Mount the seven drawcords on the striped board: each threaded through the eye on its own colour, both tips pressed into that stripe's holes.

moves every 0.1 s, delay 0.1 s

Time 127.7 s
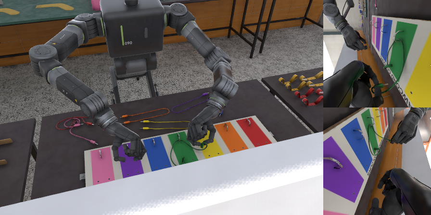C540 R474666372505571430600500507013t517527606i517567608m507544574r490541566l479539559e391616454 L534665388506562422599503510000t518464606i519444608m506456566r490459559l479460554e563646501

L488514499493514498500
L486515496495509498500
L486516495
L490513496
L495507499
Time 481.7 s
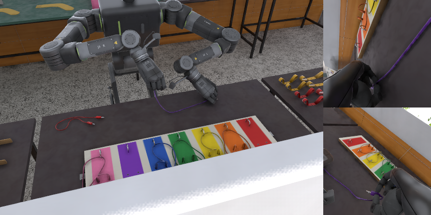C540 R497650454514598510558500419000t518534606i519555608m507544566r490541559l479540554e397617465 L557687480546584529447500585000t517458607i518441608m507457574r490460566l479461560e582638538

Lt500496500
Lt500499499i500502499
Lt501498497i501505498m500500498r500500498l500500498
Lt501498498m500500497r500500497
Lm500500497l500500497
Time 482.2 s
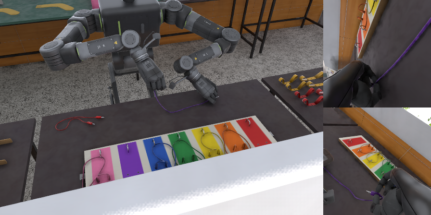C540 R497650454514598510558500419000t518534606i519555608m507544566r490541559l479540554e397617465 L557687480546584529447500585000t517456606i518441608m507457573r490460566l479461559e582638538

Li500503499m500500497r500500497
Lm500500497r500500497l501500498
Lm500500497l501499498
Lm500499498r500499498l500499498
hold
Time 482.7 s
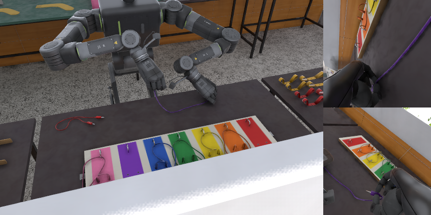C540 R497650454514598510558500419000t518534606i519555608m507544566r490541559l479540554e397617465 L557687480546584529447500585000t517456606i518442608m507457568r490460561l479460555e582638538

hold
L500499500r499499499
hold
hold
hold
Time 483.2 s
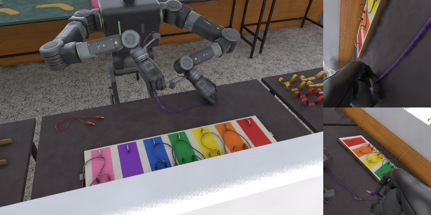C540 R497650454514598510558500419000t518534606i519555608m507544566r490541559l479540554e397617465 L557687480546584529447500585000t517456606i518442608m507456567r490459560l478460554e582638538

hold
hold
hold
Lt500500499i500502499m500500501r500500501
Lt500505500i500499500m500501503r500500502l500500502
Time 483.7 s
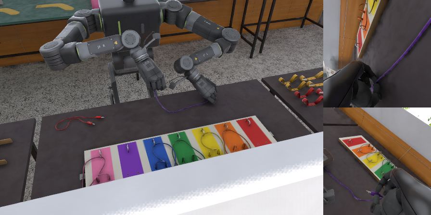C540 R497650454514598510558500419000t518534606i519555608m507544566r490541559l479540554e397617465 L557687480546584529447500585000t517456606i518442608m507456567r490459560l478460554e582638538

Lt500510501i500498500m500501505
Lt500509500i500497500m500500505r500500502l501502503
Lt500508500m500500504r500500502l501502503
Lt500505500r500500502l501501503
L499492501t500501500r500500502
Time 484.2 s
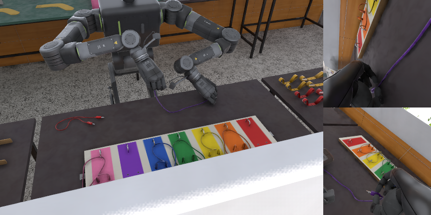C540 R497650454514598510558500419000t518534606i519555608m507544566r490541559l479540554e397617465 L557687480546584529447500585003t517466606i518439607m507457573r490459562l479461558e582638538

L499485501r500500502
L499480501
L499482501t500499500
L499487501r500501501
hold
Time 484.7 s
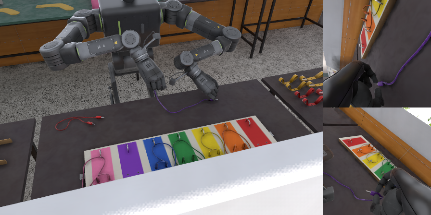C540 R497650454514598510558500419000t518534606i519555608m507544566r490541559l479540554e397617465 L557681480546584529448500585004t517467606i518439607m507457574r490459565l479461560e583636538

hold
L500499500t500499500i500501500
Lt500496500i500504500
hold
Li500504500
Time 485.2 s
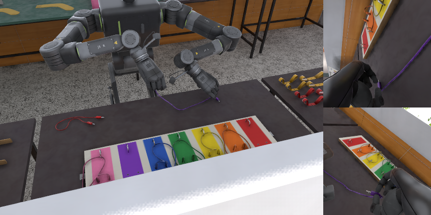C540 R497650454514598510558500419000t518534606i519555608m507544566r490541559l479540554e397617465 L557679480546584529447500585001t517465606i518441608m507457574r490460566l479461560e583635538

Lt500498500i500504500
Li500504500
Lt500498500i500505500
Lt500497500i500504500
Lt500496500
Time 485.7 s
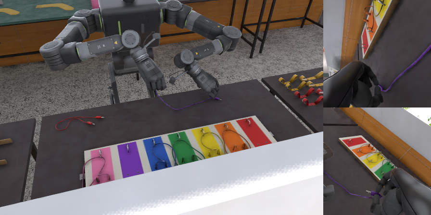C540 R497650454514598510558500419000t518534606i519555608m507544566r490541559l479540554e397617465 L557679480546584529447500585000t517462606i519446608m507457574r490460566l479461560e583635538

Lt500496500
Lt500499499i500503499
Lt501498498i501504498m500500498r500500498l500500498
Lm500500497r500500497l500500497
Lm500500497r500500497
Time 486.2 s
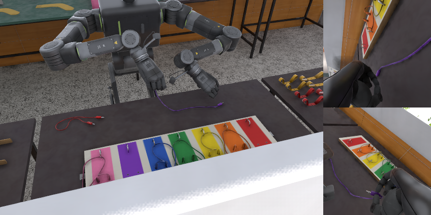C540 R497650454514598510558500419000t518534606i519555608m507544566r490541559l479540554e397617465 L557679480546584529447500585000t517460607i519448608m507457574r490460565l479461559e583635538

Lt500498499m500500497r500500497l501499498
Lr500499498l501499498
Lm500499498
Lr500499499l500500499
hold
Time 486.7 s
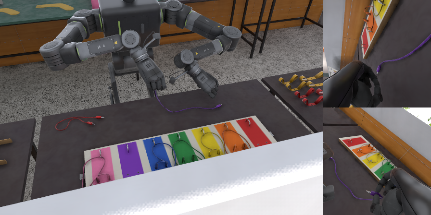C540 R497650454514598510558500419000t518534606i519555608m507544566r490541559l479540554e397617465 L557679480546584529447500585000t518460606i519449608m507456569r490459561l479460555e583635538

Li500502499
hold
hold
hold
Lt500499499
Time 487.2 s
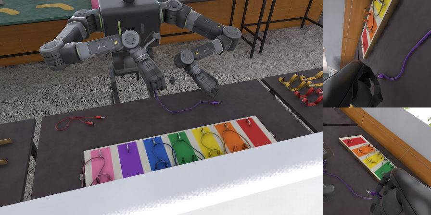C540 R497650454514598510558500419000t518534606i519555608m507544566r490541559l479540554e397617465 L557679480546584529447500585000t518460606i519449608m507456569r490459561l479460555e583635538

hold
hold
hold
hold
hold
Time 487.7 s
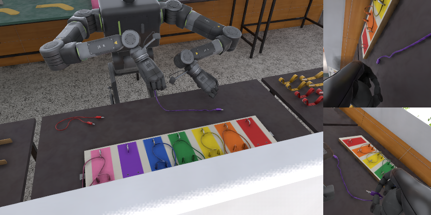C540 R497650454514598510558500419000t518534606i519555608m507544566r490541559l479540554e397617465 L557679480546584529447500585000t517461606i519449608m507456569r490459561l479460555e583635538

hold
hold
hold
hold
hold
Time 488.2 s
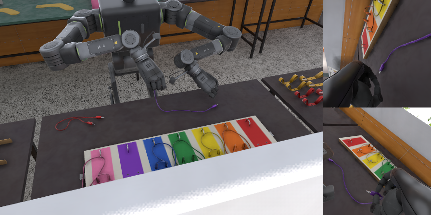C540 R497650454514598510558500419000t518534606i519555608m507544566r490541559l479540554e397617465 L557679480546584529447500585000t517461606i519449608m507456569r490459561l479460555e583635538

L502499498497500504500
L504499495494500509500
L507499493492500513500
L508499492491500515500e513495523
L510500491490500517500e513494526
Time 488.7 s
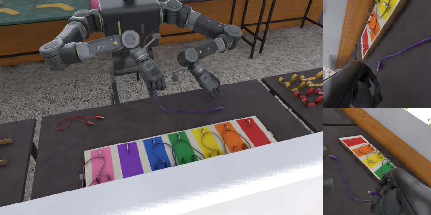C540 R497650454514598510558500419000t518534606i519555608m507544566r490541559l479540554e397617465 L559680478537590523448500585000t517461606i519449608m507456569r490459561l479460555e585635542

L509499490489500517500
L509500491489500517500
L508499491489500517500
L509499491490500517500
L509499490490500517500
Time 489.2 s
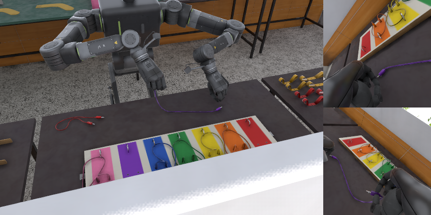C540 R497650454514598510558500419000t518534606i519555608m507544566r490541559l479540554e397617465 L562681472510599506448500585000t517461606i519449608m507456569r490459561l479460555e591633556

L509500491490500517500
L508500491489500517500
L508499491489500517500
L508500491489500517500
L508500491490500516500
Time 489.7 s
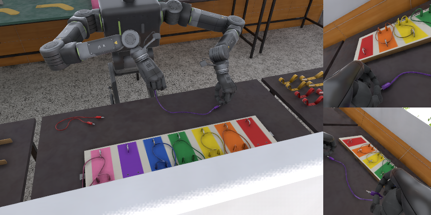C540 R497650454514598510558500419000t518534606i519555608m507544566r490541559l479540554e397617465 L566681467480597488448500585000t517461606i519449608m507456569r490459561l479460555e593632567

L508500491491500515500
L507499492492500512500
L505499495494500509500
hold
hold
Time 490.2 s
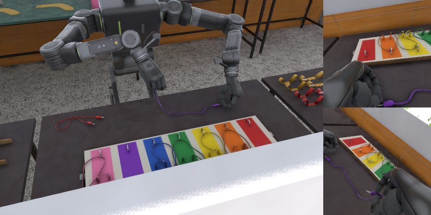C540 R497650454514598510558500419000t518534606i519555608m507544566r490541559l479540554e397617465 L569681462458587474448500585000t517461606i519449608m507456569r490459561l479460555e594632573

hold
L499499500
hold
hold
hold
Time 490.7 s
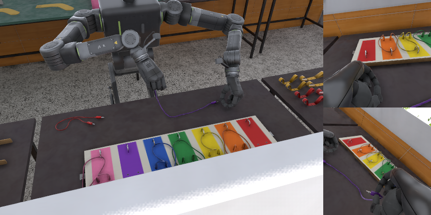C540 R497650454514598510558500419000t518534606i519555608m507544566r490541559l479540554e397617465 L570681462458587474448500585000t517461606i519449608m507456569r490459561l479460555e594632572

hold
hold
hold
L491497510
L483496518500499500500
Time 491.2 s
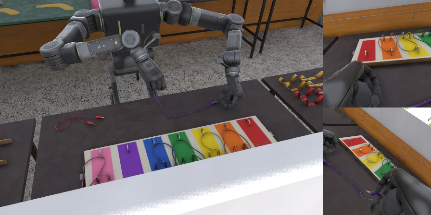C540 R497650454514598510558500419000t518534606i519555608m507544566r490541559l479540554e397617465 L570681462458587474448500585000t517461606i519449608m507456569r490459561l479460555e594632572

L480501523
L481508521
L483513518
R499499500 L486513514
L492508509
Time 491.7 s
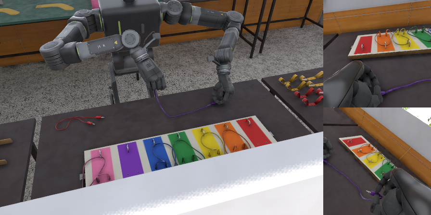C540 R497650454514598510558500419000t518534606i519555608m507544566r490541559l479540554e397617465 L561684471458587474447500585000t517461606i519449608m507456569r490459561l479460555e594631579

hold
L498502502t500496498i501503498
Lt501494497i501505497m500500498r500499498l500499498
Lm500500497r500499497
L496502499l501499498
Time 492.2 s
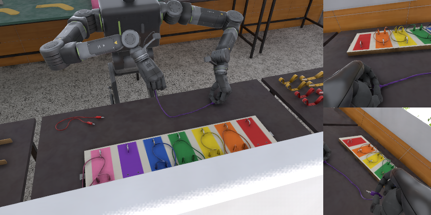C540 R497650454514598510558500419000t518534606i519555608m507544566r490541559l479540554e397617465 L559685473458587473447500585000t518460605i520450607m507456568r490459560l478460555e594631580

L492504496500501501500t501493498i501505498m500500497r500499497l500499498
L491504496m500500497
L494504498t501495499i501504499
Lt500496499i500503499m499500500r500500501
Lm500500502r500501502l501501501
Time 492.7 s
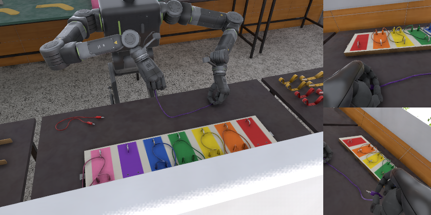C540 R497650454514598510558500419000t518534606i519555608m507544566r490541559l479540554e397617465 L557686471457586473448500585000t518460606i520450607m507456563r490457556l478458552e594632578

Lm500500503l501501502
Lt501495498i501504498m500500502
L500502501t501494498i501505498m499500500l500499500
L500501501t501494497m500500498r500499499l500499499
L500500501m500499498r500499498l500499498
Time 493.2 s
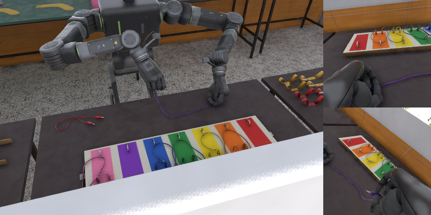C540 R497650454514598510558500419000t518534606i519555608m507544566r490541559l479540554e397617465 L557686471457586473448500585000t518460606i520450607m506456566r490458559l478459553e594633578

L500497501m500499498
L499494501t500495498i500504498e501495499
L499492501m500500499r499500499
L504488503t501494497i501505497
L510486507
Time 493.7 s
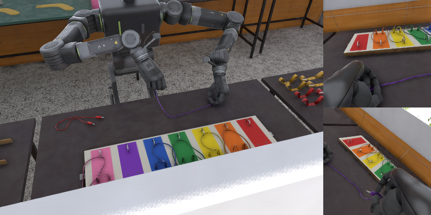C540 R497650454514598510558500419000t518534606i519555608m507544566r490541559l479540554e397617465 L557684472457586474448500585000t517460606i519450608m506455563r490457556l478458551e594630579

L517489511r500499499
L519495512
L514498509t500498499i500502499m500500499l500500499
Li500501499m500500502r500501501l500501501
Lm500501503r500501503l501501502
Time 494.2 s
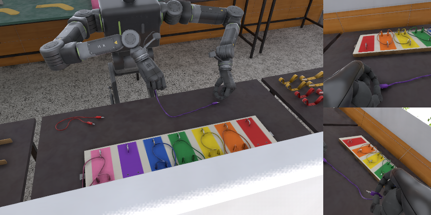C540 R497650454514598510558500419000t518534606i519555608m507544566r490541559l479540554e397617465 L564681476457586474448500585000t517460606i519450607m506455563r490457556l478458551e595626584

Lt501498499m500501504r500501503l501501503
Lm500501503r500501503
Ll500500502
Lt500499499m500500502
hold
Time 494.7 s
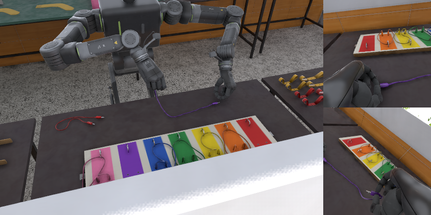C540 R497650454514598510558500419000t518534606i519555608m507544566r490541559l479540554e397617465 L565681476457586474448500585000t518460606i519449608m506456567r490459560l478459554e595626585

hold
hold
hold
hold
hold
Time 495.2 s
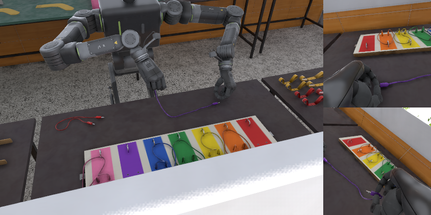C540 R497650454514598510558500419000t518534606i519555608m507544566r490541559l479540554e397617465 L565681476457586474448500585000t517460606i519449608m506456568r490459560l478459555e595626585

hold
hold
hold
hold
hold
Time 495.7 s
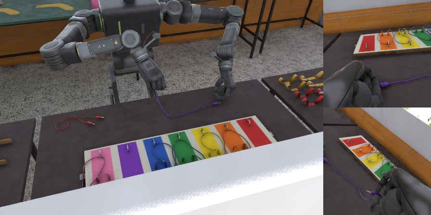C540 R497650454514598510558500419000t518534606i519555608m507544566r490541559l479540554e397617465 L565681476457586474448500585000t517460606i519449608m506456568r490459560l478459555e595626585

hold
Lt500501500i500498500m500500501r500500501l501501501
Lt500507501i499491501m500500502r500500502l501501503
Lt500512501i498485500m500500502r500500504l501501504
Lt500512500i498486500m500500502r500499503l500501504
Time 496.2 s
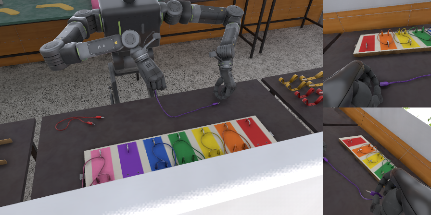C540 R497650454514598510558500419000t518534606i519555608m507544566r490541559l479540554e397617465 L565681476457586474448500585000t517462606i519446608m506456569r490459561l479460556e595626585

Lm500500502r500500502l500500502
Lm500500504r500500502l500500501
hold
Lr500501501
Lt500499500i500501500r500501501
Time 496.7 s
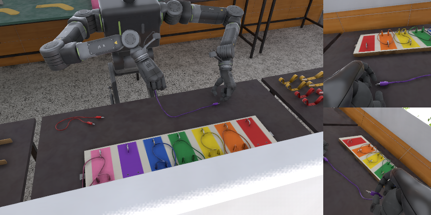C540 R497650454514598510558500419000t518534606i519555608m507544566r490541559l479540554e397617465 L565681476457586474448500585015t517474606i517432608m506457574r490459565l479461559e595626585

hold
hold
hold
hold
hold
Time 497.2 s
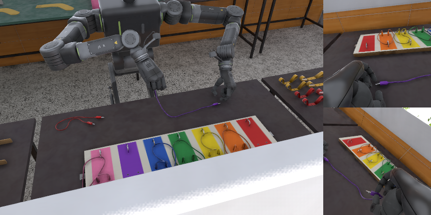C540 R497650454514598510558500419000t518534606i519555608m507544566r490541559l479540554e397617465 L565681476457586474448500585013t517473606i517433608m506456574r490460566l479461559e595626585

hold
hold
hold
hold
hold
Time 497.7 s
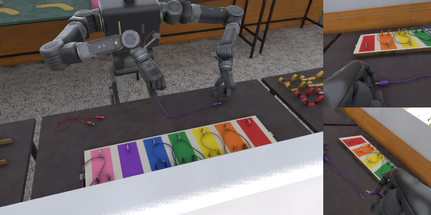C540 R497650454514598510558500419000t518534606i519555608m507544566r490541559l479540554e397617465 L565681476457586474448500585013t517473606i517433608m506456574r490460566l479461559e595626585

hold
hold
hold
hold
hold
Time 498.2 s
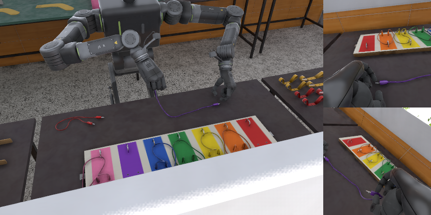C540 R497650454514598510558500419000t518534606i519555608m507544566r490541559l479540554e397617465 L565681476457586474448500585013t517473606i517433608m506456574r490460566l479461559e595626585

hold
L499497500
L499495500t500498500i500503500
Lt500496500i501505500
L499497501t500496500i501505500
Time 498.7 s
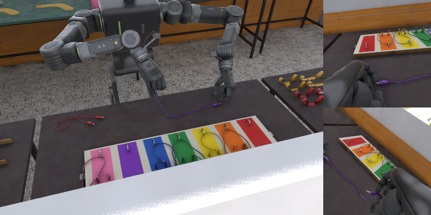C540 R497650454514598510558500419000t518534606i519555608m507544566r490541559l479540554e397617465 L565680476457586474448500585012t517472606i517434608m506456574r490460566l479461559e595626585

Lt500497500i501505500
Lt500498500i500505500
Lt500498500i500505500
Lt500498500i500505500
Lt500497500i501505500
